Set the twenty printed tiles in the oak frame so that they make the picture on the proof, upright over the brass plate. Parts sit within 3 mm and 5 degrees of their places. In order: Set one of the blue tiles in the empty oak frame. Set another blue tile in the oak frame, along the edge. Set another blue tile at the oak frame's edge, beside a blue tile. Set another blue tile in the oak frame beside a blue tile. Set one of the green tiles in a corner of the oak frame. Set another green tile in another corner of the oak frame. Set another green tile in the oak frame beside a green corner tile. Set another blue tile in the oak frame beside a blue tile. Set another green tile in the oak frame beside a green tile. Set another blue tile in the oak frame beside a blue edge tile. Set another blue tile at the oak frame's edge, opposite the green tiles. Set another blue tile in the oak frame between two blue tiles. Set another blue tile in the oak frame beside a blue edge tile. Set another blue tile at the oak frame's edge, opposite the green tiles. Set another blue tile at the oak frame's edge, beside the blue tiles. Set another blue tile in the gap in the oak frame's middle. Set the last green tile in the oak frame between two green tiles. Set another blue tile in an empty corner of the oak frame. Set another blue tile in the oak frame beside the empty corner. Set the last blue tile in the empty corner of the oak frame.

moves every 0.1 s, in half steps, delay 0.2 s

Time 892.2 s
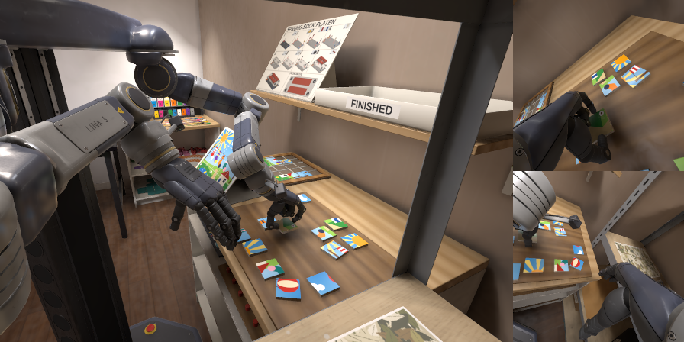C523 R476571350500600500596500473096t515488623i521606624m504606625r487607622l472604602e450527279 L521606406500600500415500447028t516482607i516423608m506457565r490459558l479459553e496539468

L516498614502452501500e460498558
L514498614500454500500e458494555
L514498614501456498500e455494552
L511498615502458501500e455494547
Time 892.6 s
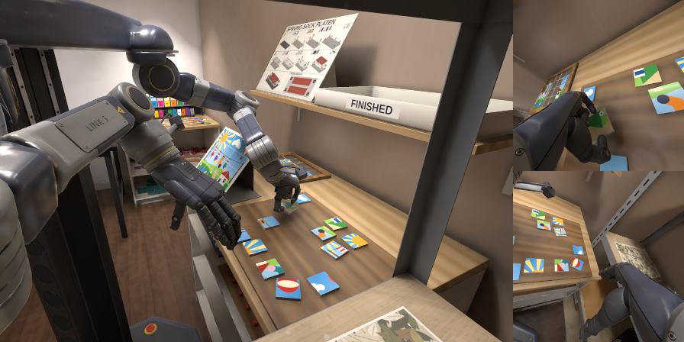C523 R476571350500600500596500473096t515488623i521606624m504606625r487607622l472604602e450527279 L525606430500600500439500420028t516482607i516423608m506456564r490458558l479459552e488538482

L507498613502460501500e457492542
L505498613500462500500e458492538
L502498610500464500500e460492532
L499498608503464499500e463494527
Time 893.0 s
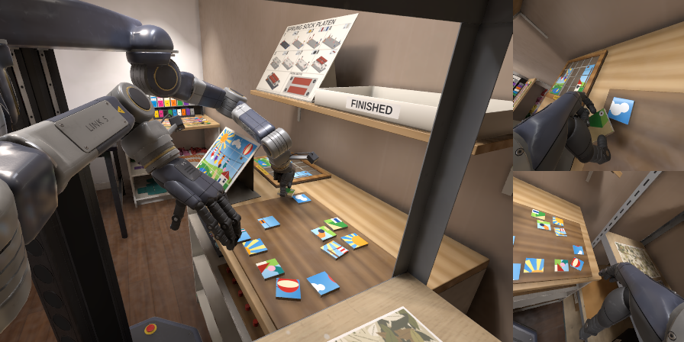C523 R476571350500600500596500473096t515488623i521606624m504606625r487607622l472604602e450527279 L528606456500600500468500405028t516482607i516423608m506456564r490458558l479459552e477536493

L497498607503464499500e463494525
L492498608500466500500e466494522
L487498610500466500500e465494521
L480500612500466500500e465492519
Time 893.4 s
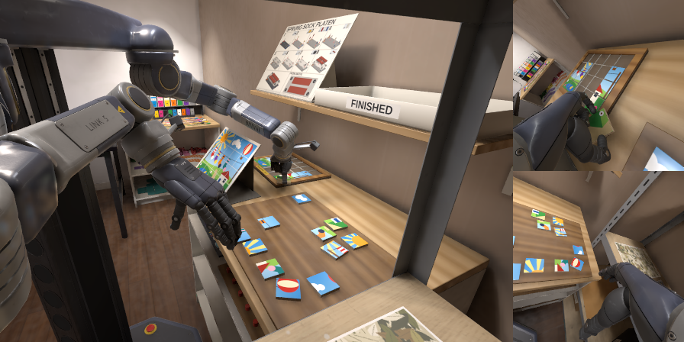C523 R476571350500600500596500473096t515488623i521606624m504606625r487607622l472604602e450527279 L529606481500600500496500400028t516482607i516423608m506456564r490458558l479459552e468535500

L474500612503466499500
L470498600503470499500
L467500579500474500500
L473498556500480500500
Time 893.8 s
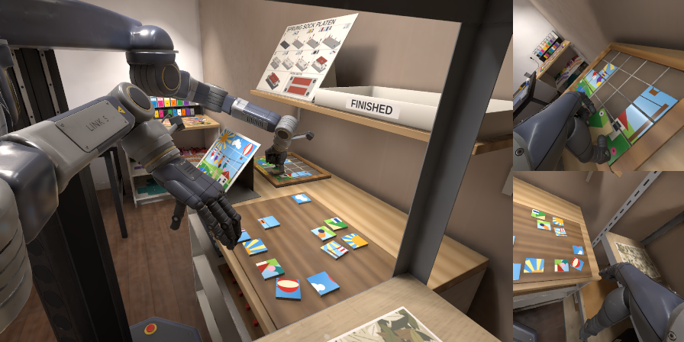C523 R476571350500600500596500473096t515488623i521606624m504606625r487607622l472604602e450527279 L525606506500600500522500403028t516482607i516423608m506456564r490458558l479459552e460533504

L481498535502488501500
L487502519502494501500e497494503
L493506506
L498504499
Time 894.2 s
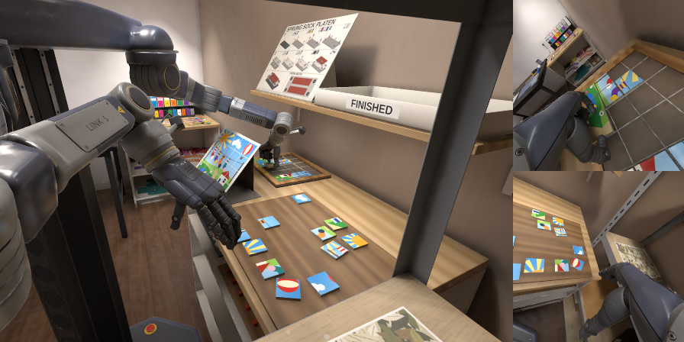C523 R476571350500600500596500473096t515488623i521606624m504606625r487607622l472604602e450527279 L520606520500600500537500407028t516482607i516423608m506456564r490458558l479459552e455534506

L499502497
hold
hold
hold
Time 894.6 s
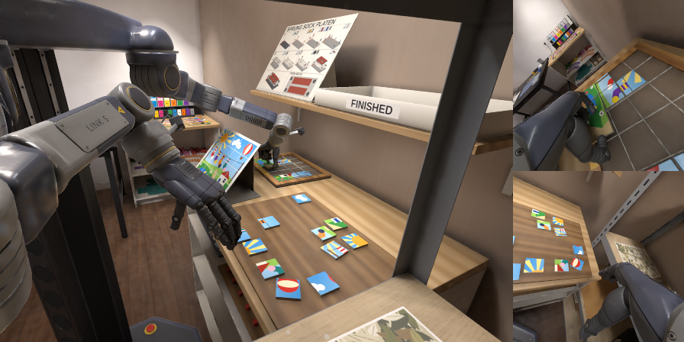C523 R476571350500600500596500473096t515488623i521606624m504606625r487607622l472604602e450527279 L519608521499600500538500407028t516482607i516423608m506456564r490458558l479459552e455533506

hold
hold
L497496497
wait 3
L498504499
L498510499
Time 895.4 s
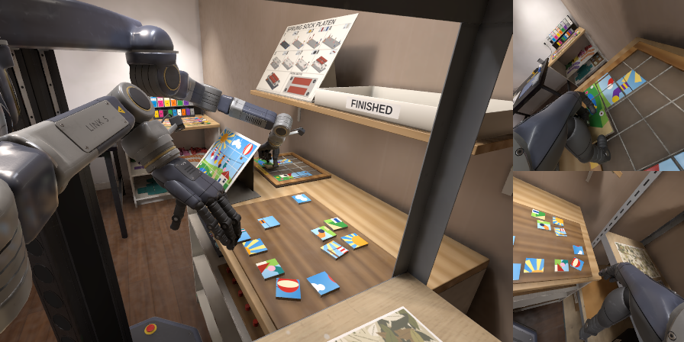C523 R476571350500600500596500473096t515488623i521606624m504606625r487607622l472604602e450527279 L519607521499600500538500407028t516482607i516423608m506456564r490458558l479459552e455534506

L498512499
L498512499
L496508499
L497504497
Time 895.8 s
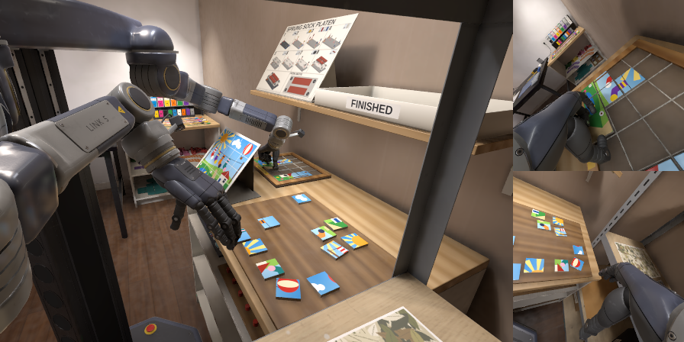C523 R476571350500600500596500473096t515488623i521606624m504606625r487607622l472604602e450527279 L519610521499600500538500407028t516482607i516423608m506456564r490458558l479459552e455535506

hold
L496500499
L496500499
hold
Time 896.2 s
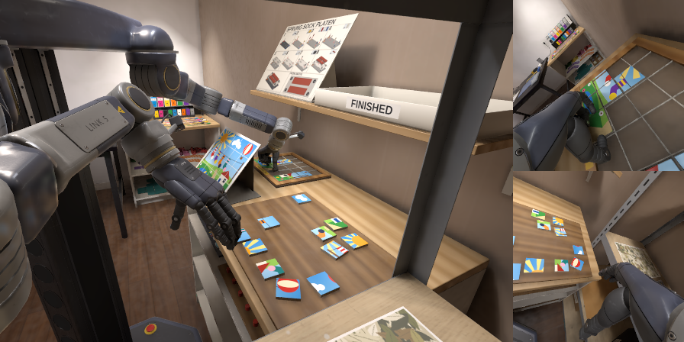C523 R476571350500600500596500473096t515488623i521606624m504606625r487607622l472604602e450527279 L519611521499600500538500407028t516482607i516423608m506456564r490458558l479459552e456536505

hold
Lt499498499i500503499
L496496499t500499500i500500501
L496492499t500502500i500498500
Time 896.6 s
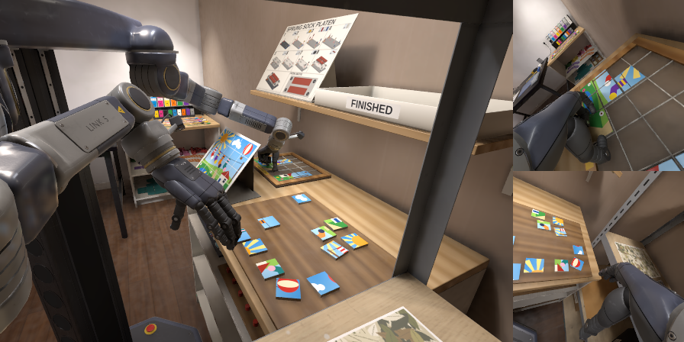C523 R476571350500600500596500473096t515488623i521606624m504606625r487607622l472604602e450527279 L519611521499600500538500407029t516483607i517423608m506456564r490458558l479459552e455536505

L498490499t500503502i500497503
L498486499t499505504i499496505m500500502r500501502l500501501
L499482496m500501505
L502482482501502498500t499503503m500501507r500503504l501502503
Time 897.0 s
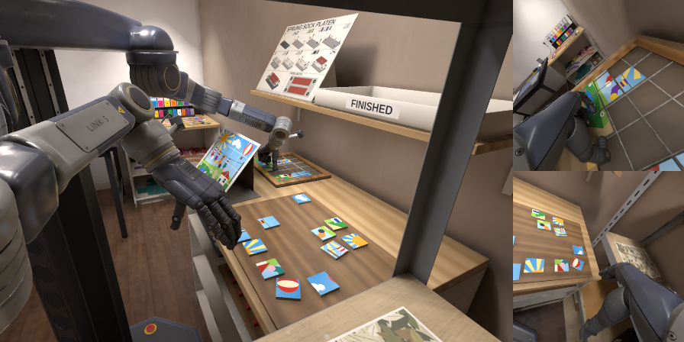C523 R476571350500600500596500473096t515488623i521606624m504606625r487607622l472604602e450527279 L519610521499600500538500407032t516485608i516420610m506456564r490458558l479459552e455535505

L507484464501506498500m500500506r500500505l501501505
L514486439501510498500m500500505r500500505e517494495
L520490416501516498500e529498489
L523494398501520498500r500500502l500500502e538508482
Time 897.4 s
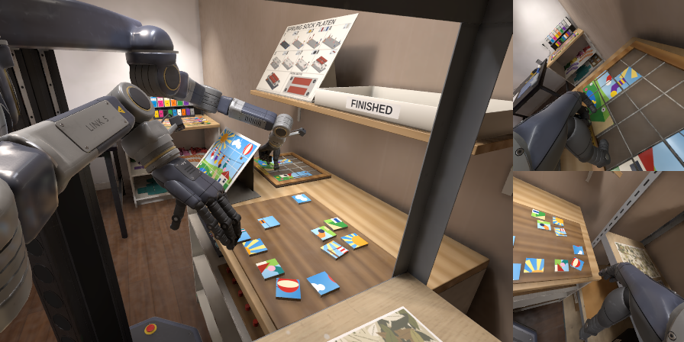C523 R476571350500600500596500473096t515488623i521606624m504606625r487607622l472604602e450527279 L520607515500600500535500406036t515488612i516418613m506456572r490460563l479461557e455535506

L523496385501520498500e545512476
L521496378501522498500r500500501e551512472
L519498377499524497500e553514466
L519498379499526497500e554512462
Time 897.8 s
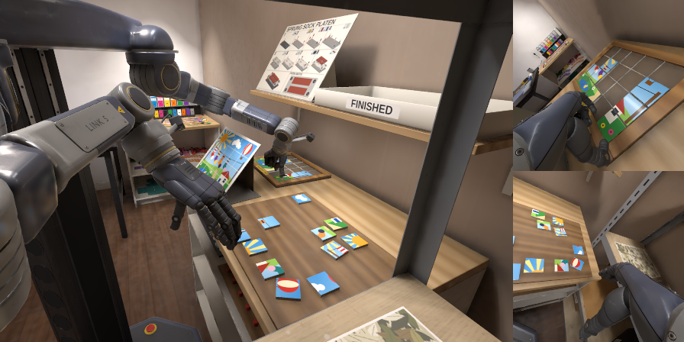C523 R476571350500600500596500473096t515488623i521606624m504606625r487607622l472604602e450527279 L526606492502600501521500402036t515488612i516418613m506457574r490460565l479461559e463535502

L517496378499526496500e556512457
L511498378500528496500e557514450
L509498378499530497500e554514445
L504498378499530497500e554510441
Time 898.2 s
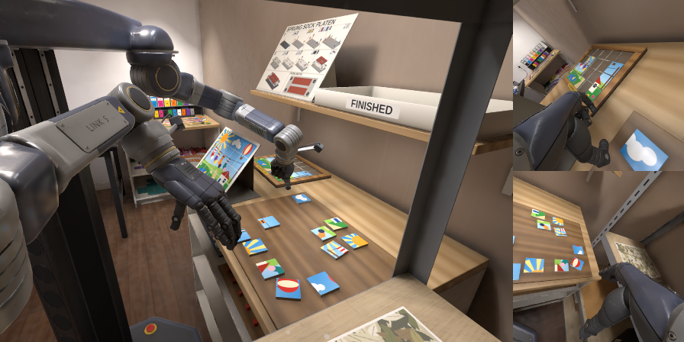C523 R476571350500600500596500473096t515488623i521606624m504606625r487607622l472604602e450527279 L530605464505600500501500400036t515488612i516418613m506457574r490460566l479461559e475538494

L498500378500532496500e550508439
L490500377500536496500e544510439
L480498380498540495500e539508440
L468500384498544495500e533506444
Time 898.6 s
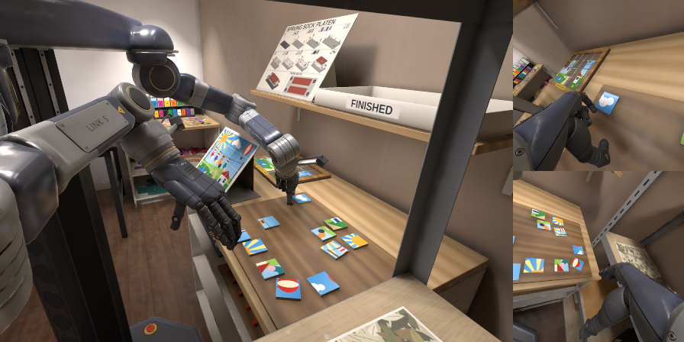C523 R476571350500600500596500473096t515488623i521606624m504606625r487607622l472604602e450527279 L531606437507600499476500403036t515488612i516418613m506457574r490460566l479461559e487540481

L456500388498548495500e528504446
L437500398495552496500e518504456
L419500413495554496500e512504466
L399500438495554496500e508504479
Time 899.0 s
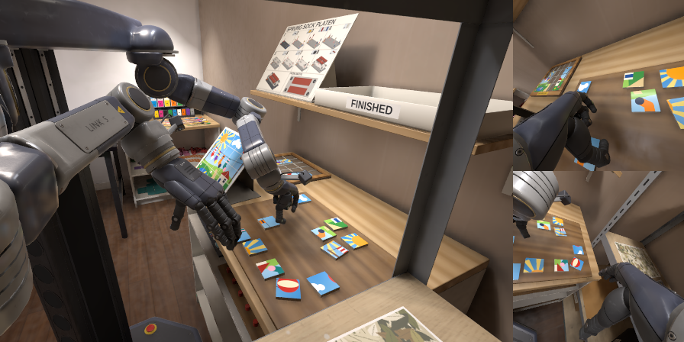C523 R476571350500600500596500473096t515488623i521606624m504606625r487607622l472604602e450527279 L523605411509599495444501417036t515488612i516418613m506457574r490460566l479461559e494542468

L391500460495554496500e503502491
L398502482494544498500e501500496
L414502496496534499500e501500498
L440502501496522499500
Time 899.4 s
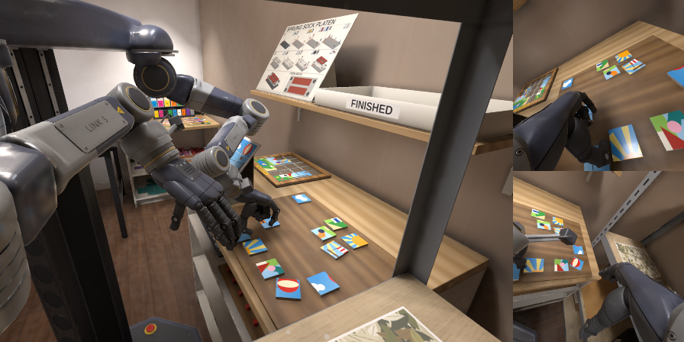C523 R476571350500600500596500473096t515488623i521606624m504606625r487607622l472604602e450527279 L501606398509599487416501446036t515488612i516418613m506457574r490460566l479461559e496543463

L463502503497512501500
L482502504499506502500
L495504502500502500500
L499504502
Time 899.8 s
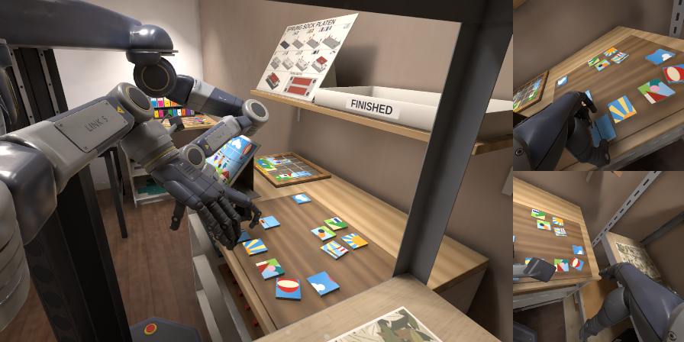C523 R476571350500600500596500473096t515488623i521606624m504606625r487607622l472604602e450527279 L489606398507598484409500460036t515488612i516418613m506457574r490460566l479461559e496543462

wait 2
L500500500
hold
L497504501
L496512500
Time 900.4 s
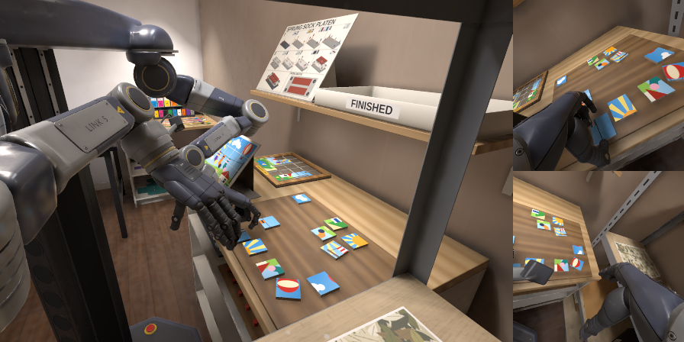C523 R476571350500600500596500473096t515488623i521606624m504606625r487607622l472604602e450527279 L489607399507598484408500460036t515488612i516418613m506457574r490460566l479461559e496543462

L496518500e502502494
L498518499
L500514500
L497508501
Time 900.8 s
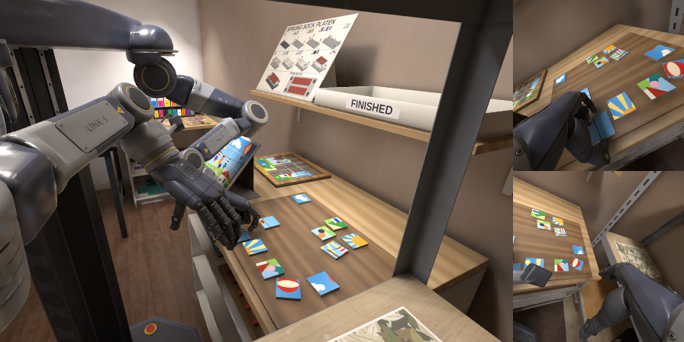C523 R476571350500600500596500473096t515488623i521606624m504606625r487607622l472604602e450527279 L489610399507598484408500460036t515488612i516418613m506457574r490460566l479461559e496544462

L497504501
hold
hold
hold
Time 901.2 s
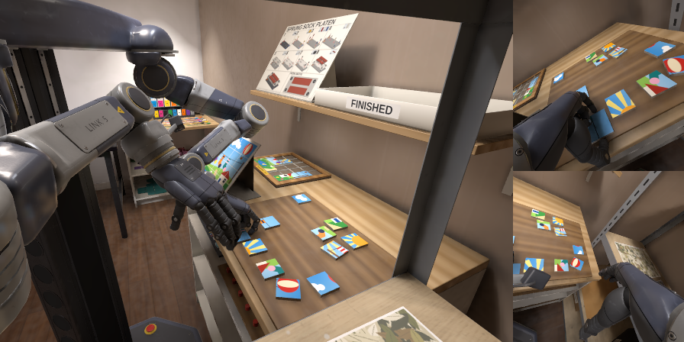C523 R476571350500600500596500473096t515488623i521606624m504606625r487607622l472604602e450527279 L489612399507598484408500460036t515488612i516418613m506457574r490460566l479461559e496545462

hold
hold
L499500502
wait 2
L497500501
Li499499500
Lt501496495i500503495
Lt501495495i500504495
Lt500499500i501505496
Lt500503503i501504499
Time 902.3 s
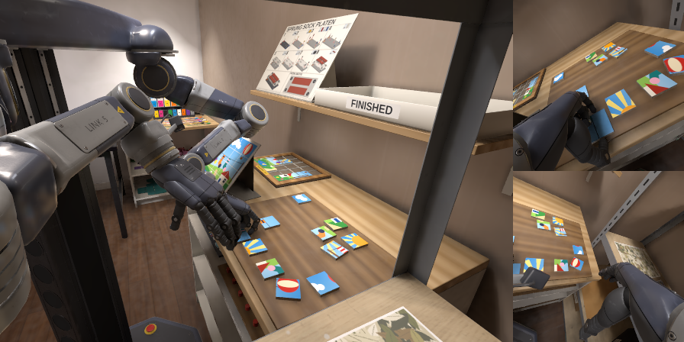C523 R476571350500600500596500473096t515488623i521606624m504606625r487607622l472604602e450527279 L489612399507598484408500460033t515486610i515420610m506457574r490460566l479461559e496545462

Li501504500
Li501505500
Li501505500
Lt500497499i500501499
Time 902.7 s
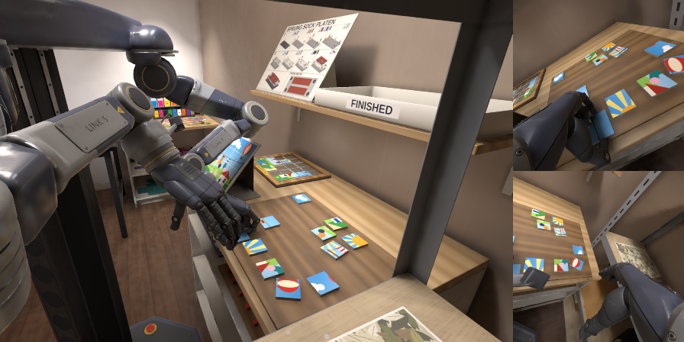C523 R476571350500600500596500473096t515488623i521606624m504606625r487607622l472604602e450527279 L489612399507598484408500460032t515488611i517425608m506457574r490460566l479461559e496545462

Lt500493498i500502498m500500498r500500498l500499498
Lm500500497r500500497l501500497
Li500504499m500500497l501500497
L498494499m500500497r500500497l501499498
L498488499t500496499m500500497r500500497l501500498
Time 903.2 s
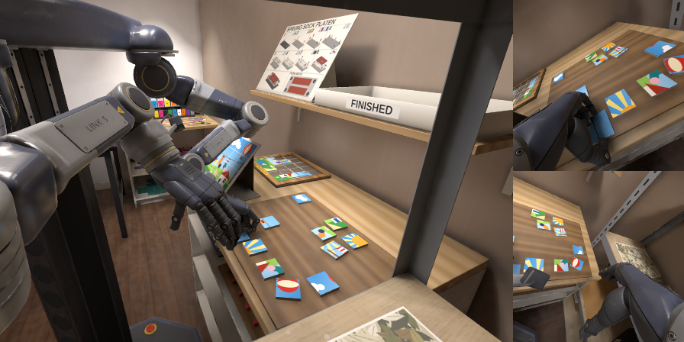C523 R476571350500600500596500473096t515488623i521606624m504606625r487607622l472604602e450527279 L489612399507598484408500460030t515486610i516426607m506457572r490460564l479461557e496545462

L499478502m500500497l500500498
L501470503500498500500m500500497r500500497l500500498
L511476510500490500500
L525486520500480500500m500500497r500499498l500499498
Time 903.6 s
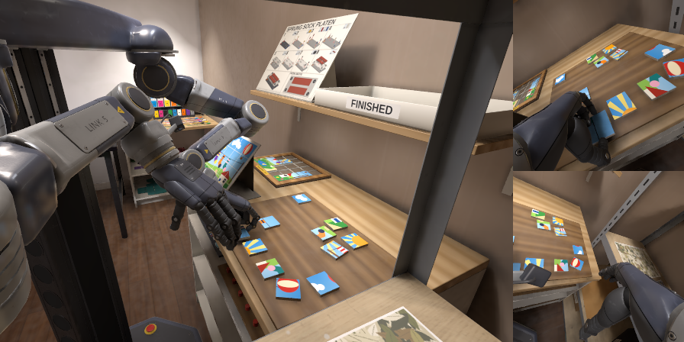C523 R476571350500600500596500473096t515488623i521606624m504606625r487607622l472604602e450527279 L489609399507598484409500460030t515486610i516426608m506456568r490460561l479461555e496544462

L543490535500468500500e490494528
L559490549501456498500e486494538
L575492568501448498500i501505498m500499499r500499499l500499499e478492549
L584494580500442500500e474490554
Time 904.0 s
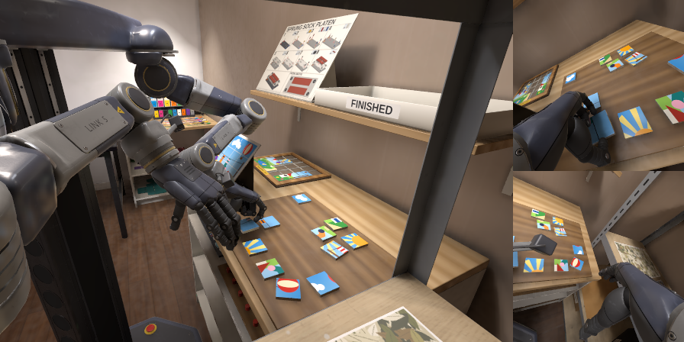C523 R476571350500600500596500473096t515488623i521606624m504606625r487607622l472604602e450527279 L497605405510598486418500443030t515486610i516426608m506456565r490459558l478460553e494543467

L585494589500444500500e473490552
L583494594500446500500e473490545
L577494597500450500500e475490540
L572496601501454498500e477488534
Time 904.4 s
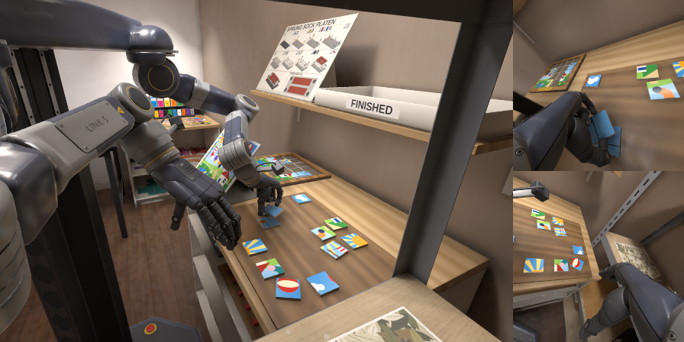C523 R476571350500600500596500473096t515488623i521606624m504606625r487607622l472604602e450527279 L516604423515599491449500414031t515486610i517426608m506456564r490459557l478459552e489541478

L566498605501458498500e478488530
L561498607503460499500e480488527
L555496612503462499500e481490523
L548498613500464500500e484490522
